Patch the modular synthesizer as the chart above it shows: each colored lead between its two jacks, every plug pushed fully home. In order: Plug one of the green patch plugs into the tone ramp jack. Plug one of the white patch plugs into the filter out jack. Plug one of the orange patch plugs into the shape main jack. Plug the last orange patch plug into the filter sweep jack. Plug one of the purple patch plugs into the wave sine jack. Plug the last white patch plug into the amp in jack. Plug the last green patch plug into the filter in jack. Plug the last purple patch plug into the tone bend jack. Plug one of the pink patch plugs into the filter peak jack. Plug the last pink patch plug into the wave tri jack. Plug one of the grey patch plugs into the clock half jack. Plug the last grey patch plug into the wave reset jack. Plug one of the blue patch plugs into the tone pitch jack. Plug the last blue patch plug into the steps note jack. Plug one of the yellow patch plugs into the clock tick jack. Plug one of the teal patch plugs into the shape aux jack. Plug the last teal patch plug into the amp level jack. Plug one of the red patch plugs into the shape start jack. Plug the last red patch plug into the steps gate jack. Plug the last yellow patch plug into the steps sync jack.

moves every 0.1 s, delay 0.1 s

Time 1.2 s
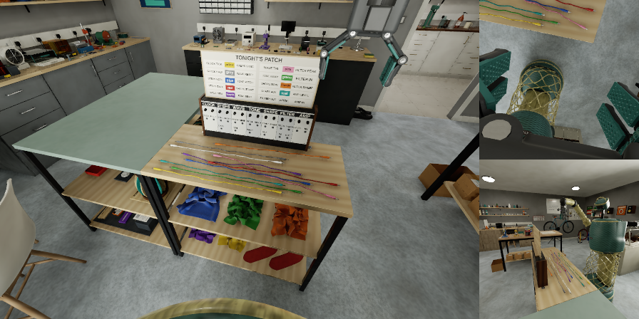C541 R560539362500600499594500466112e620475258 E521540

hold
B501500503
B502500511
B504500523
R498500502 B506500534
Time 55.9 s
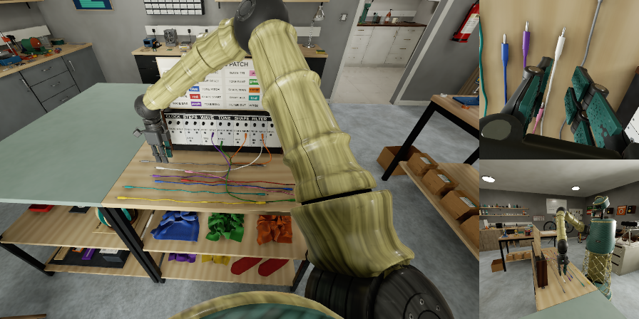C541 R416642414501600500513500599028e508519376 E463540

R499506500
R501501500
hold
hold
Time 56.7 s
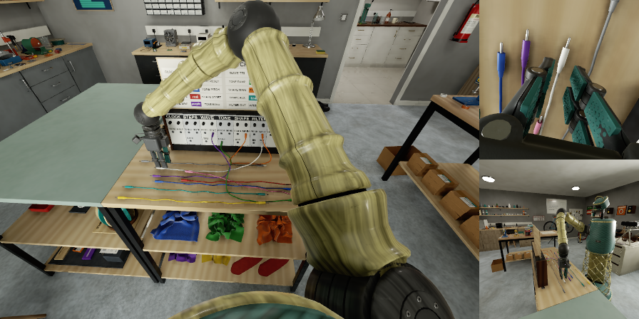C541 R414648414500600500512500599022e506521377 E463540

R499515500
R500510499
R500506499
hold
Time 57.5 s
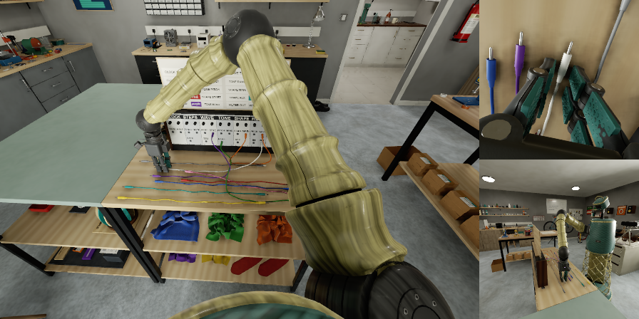C541 R414653414500600499512500599012e504524378 E463540

R500502500501500500488e503502502
Re502502502
hold
R500491500
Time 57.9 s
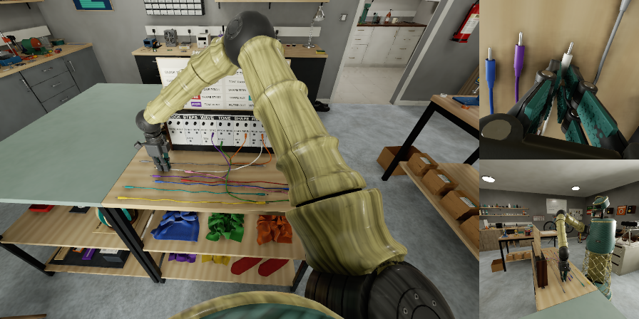C541 R414653414500600500512500599008e505524379 E463540

R501471500500501500500
R504450499500504501500
R507438498500508500500
R514441499499512500500e523468486
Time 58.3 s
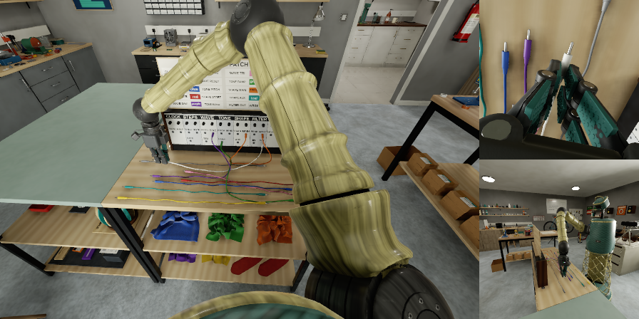C541 R416635414499600501518499598008e510513374 E463540

R523451501499514499500e529472488
R537466502499517500500
R551480503499520500500
R561491503499522500500
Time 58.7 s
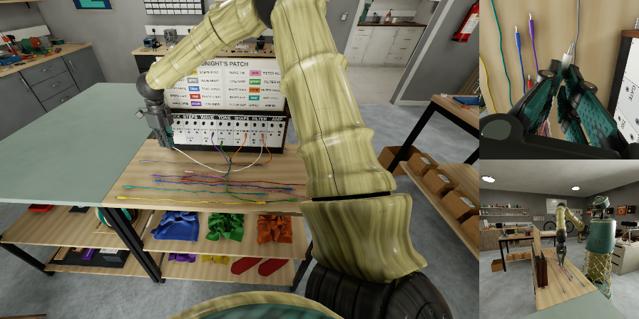C541 R431619415499600500542500591008e526501369 E463540

R566497504500523499500e545481490
R569501504500524499500
R570501504499524499500
R570501504499524499500
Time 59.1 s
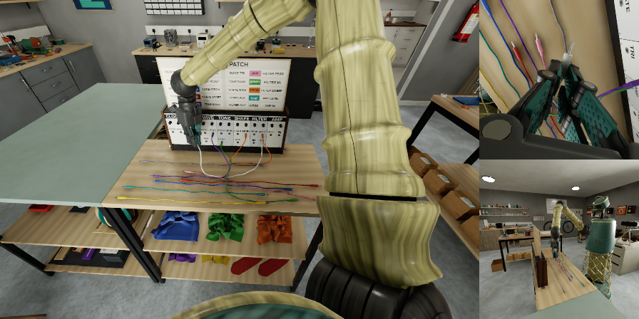C541 R460619417499600500571501571008e545493364 E463540

R570501504500524499500e542488484
R570501504500524499500e542489484
R570501504499525499500e539490482
R570501504499525499500e536490481
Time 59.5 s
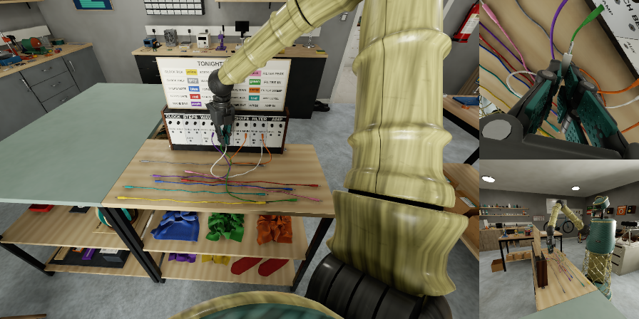C541 R490619419499600500591501541008e564489357 E463540

R570501504500524499500e534491480
R570500504500523499500e532492480
R570500504500521499500e531494481
R567503506500517498500e530498484
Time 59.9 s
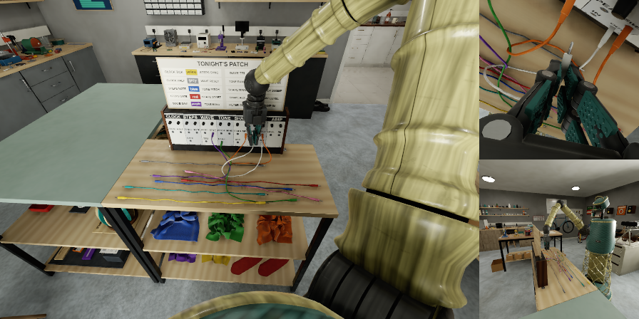C541 R520619421498600500600502508008e580486349 E463540

R564506508500512498500
R551512512500507499500
R533517515500503499500
R517517513
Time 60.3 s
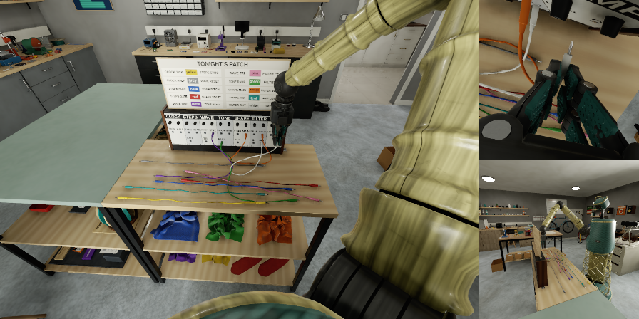C541 R541624426499600500600501496008e589489347 E463540

R506509508
R501502502
Re502502501
hold
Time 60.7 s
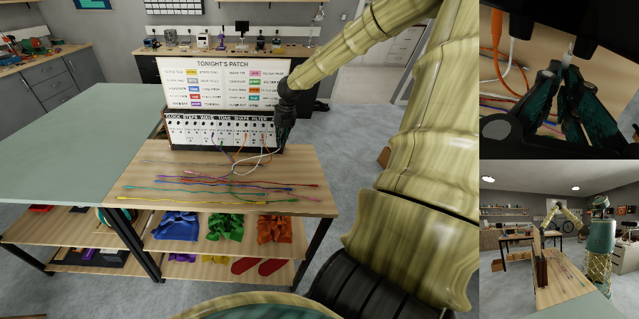C541 R543627428500600500600500496008e590491349 E463540

hold
hold
hold
R499498499
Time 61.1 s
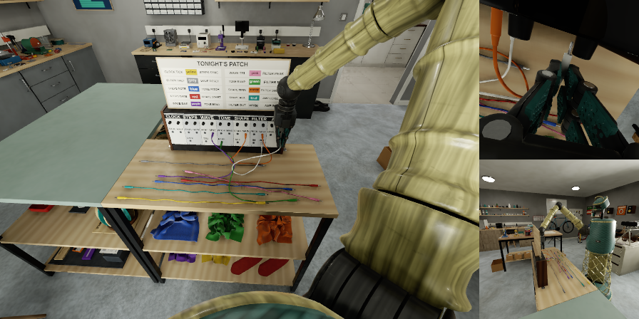C541 R543627428500600500600500496008e590491349 E463540

hold
hold
hold
R499498502
R500497505500501500500
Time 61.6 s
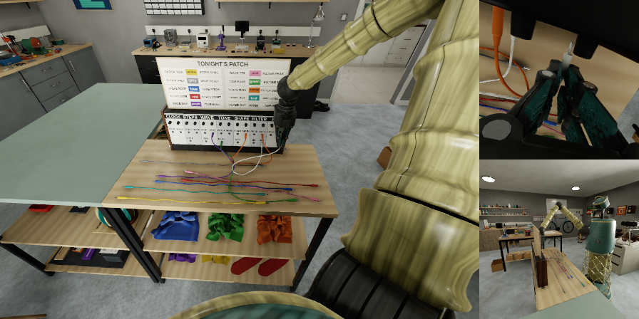C541 R543627428500600500600500496008e590491349 E463540

R500498506
R500500506
R500500506
R500499506
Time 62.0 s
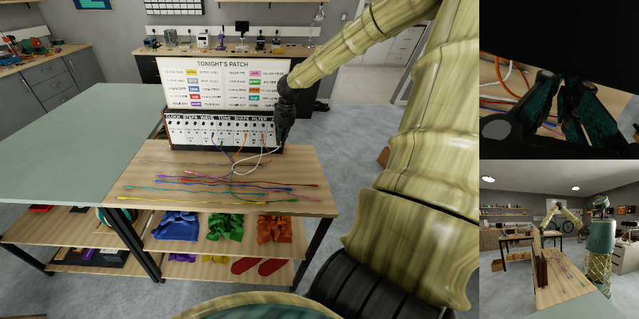C541 R543626431500600499600500495008e589492350 E463540

hold
hold
hold
R500500504
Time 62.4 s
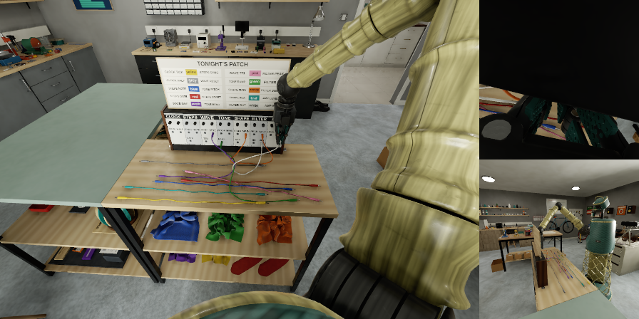C541 R543626432500600500600500495008e589492351 E463540

R500500507
R500500508
R500500507
R500500505
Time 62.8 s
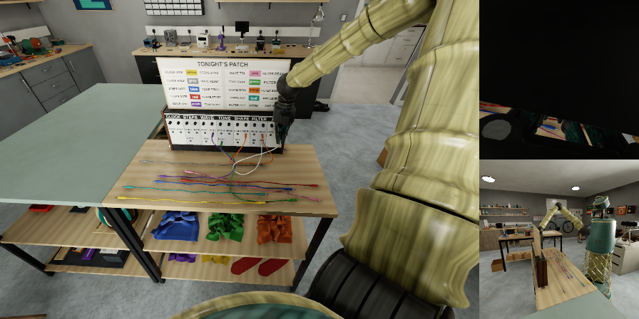C541 R543626434500600499600500495008e589494352 E463540

R500500504
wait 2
R500500505
R500500506
hold
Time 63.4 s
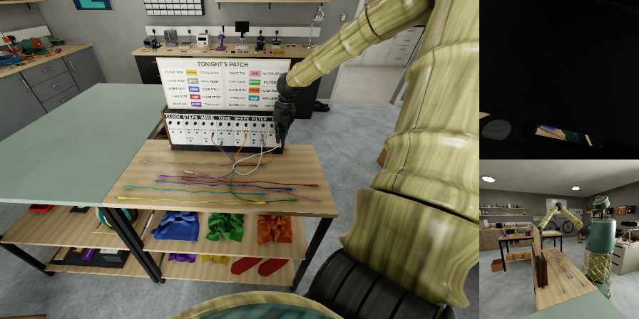C541 R543626435500600499600500495008e589494353 E463540

hold
R500500503501500500520
R500498500
R499489492501500500500
R498477484e505485482
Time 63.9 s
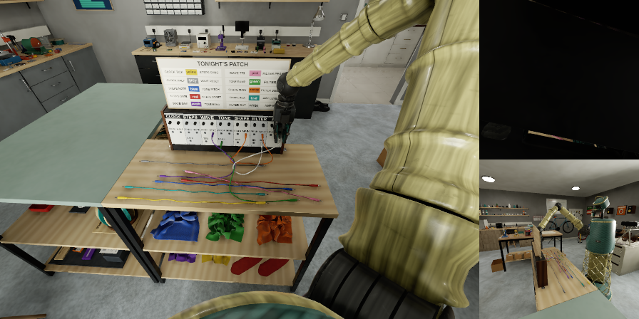C541 R543626434500600499600500495028e589492350 E463540

R498476476501502500500e505483478
R498485471500506500500e498480478
R498496466500514500500e477472479
R499505462500523499500e464468480
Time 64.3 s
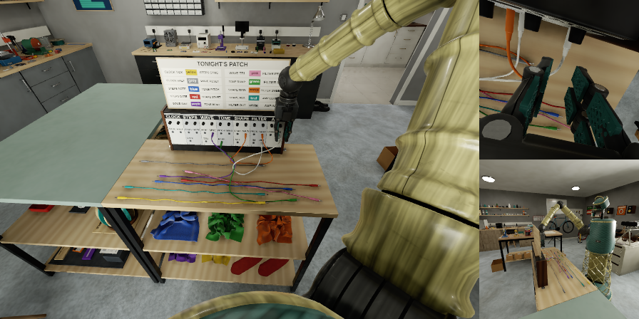C541 R543618424499600500599501488028e587482341 E463540

R499510459500529499500e461471483
R499512458500533500500e462476486
R499514458500534500500e461480488
R499516459500534500500e461484489
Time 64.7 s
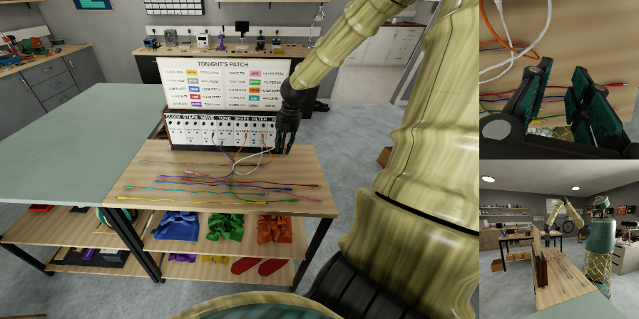C541 R543623407500600501584500446028e570472334 E463540

R499515459500534500500e461487491
R499514459500534499500e461489493
R499515459499534499500e462492496
R499517459499533500500
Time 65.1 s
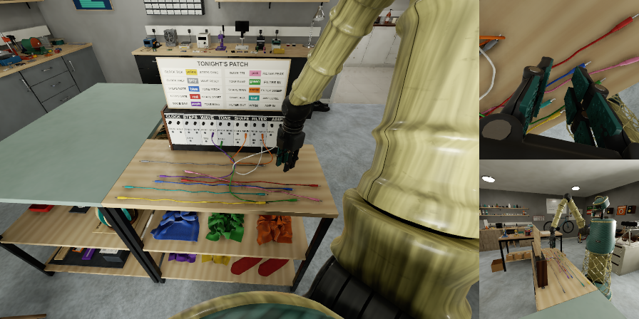C541 R543629389502600502547500412028e553466331 E463540

R500520460500530500500
R499522463500525499500
R499525473499515499500
R499524484499507500500
